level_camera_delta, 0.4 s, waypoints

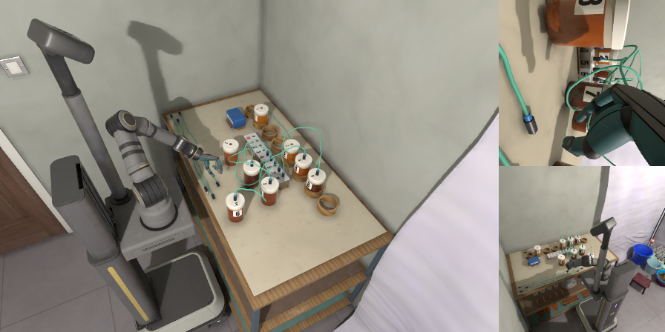R -148 1103 985, 35 72 -60, 90 -8 43, 14, tips 13 21 104, 13 58 105, 6 37 62. Base. Camera 1187, 0 73 68, 100 0 0

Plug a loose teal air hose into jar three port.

R496566496499502501499t500500500i500500500m500499499 B500500500
